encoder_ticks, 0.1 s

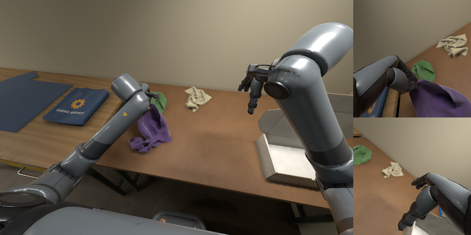R joints 37 43 -15 136 42 -115 51, 504 -180 334, 0 0 -100, 100 0 0, 96, tips 17 -13 122, 29 106 123, 6 107 125, -18 107 121. L joints 18 37 -21 126 11 -90 48, 568 223 209, 16 2 -99, -97 -17 -16, 0, tips 17 -36 125, 24 -51 125, 6 -51 126, -13 -47 121. Torso joints 712. Base. Head 9 49. Camera 128 12 624, 65 10 -75, 15 -99 0
2470,2537,1880,3591,2530,737,2630,96,17,-13,122,29,106,123,6,107,125,-18,107,121,2250,2473,1811,3480,2174,1024,2591,0,17,-36,125,24,-51,125,6,-51,126,-13,-47,121,712,0,0,2048,2146,2603

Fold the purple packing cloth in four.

2470,2537,1880,3591,2530,738,2629,96,17,-13,122,29,106,124,6,107,125,-18,107,121,2273,2473,1816,3514,2179,1018,2577,1,21,-70,110,23,-34,117,6,-40,120,-12,-47,121,712,0,0,2048,2147,2603
